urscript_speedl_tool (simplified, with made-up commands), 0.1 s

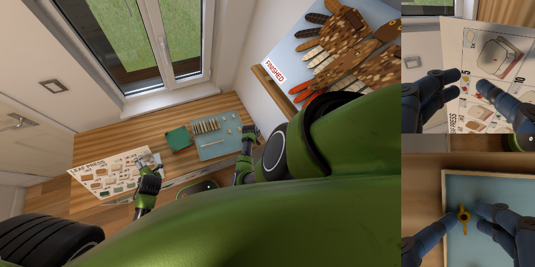R 360 942 388, 0 100 0, -91 0 -41, 21, tips 0 -21 146, 12 17 147, -12 17 147. L -327 720 177, -60 37 71, 13 92 -37, 18, tips 0 18 146, 12 -17 146, -12 -17 147. Base. Head -20 64. Camera 1771, 0 90 43, 100 0 0

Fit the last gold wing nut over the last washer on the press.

right: speedl(in_tool([-0.004, -0.002, 0.016, 0.00, 0.00, 0.00]), a=5)
right: rq_move(217)
right: set_thumb([0.000, 0.000, 0.000])
right: set_index([0.000, 0.000, 0.000])
right: set_middle([0.000, 0.000, 0.000])
left: speedl(in_tool([0.000, 0.000, 0.000, 0.00, 0.00, 0.00]), a=5)
left: rq_move(219)
left: set_thumb([0.000, 0.000, 0.000])
left: set_index([0.000, 0.000, 0.000])
left: set_middle([0.000, 0.000, 0.000])
set_base([0.000, 0.000, 0.00])
set_head([0.00, 0.00])
